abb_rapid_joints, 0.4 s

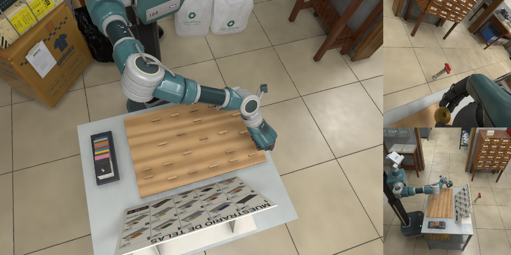R joints 92 9 -116 75 -119 43 -115, 642 106 76, 1 -1 -100, 93 37 0, 21, tips 15 26 124, 24 62 125, 6 62 125, -10 42 56, -22 41 51. Torso joints 677. Base. Camera 799 -317 946, -35 25 -90, 53 85 3
MoveAbsJ [92.0,8.7,-116.0,75.3,-118.6,43.4,-115.2], vmax, fine, tool0;
g_MoveTo 21.0;
Set_thumb [15.2,26.2,124.3];
Set_index [23.5,62.2,125.5];
Set_middle [5.8,62.2,125.5];
Set_ring [-9.9,42.3,56.3];
Set_little [-21.7,41.3,51.2];
Set_torso [677.1];
Set_base [0.0,0.0,0.0];

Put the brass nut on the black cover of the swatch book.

MoveAbsJ [96.8,18.3,-114.5,95.1,-138.9,56.1,-86.2], vmax, fine, tool0;
g_MoveTo 5.6;
Set_thumb [16.2,39.2,121.3];
Set_index [22.5,54.2,123.5];
Set_middle [5.7,56.8,123.5];
Set_ring [-9.9,43.3,55.2];
Set_little [-21.7,42.3,51.2];
Set_base [0.0,0.1,0.0];
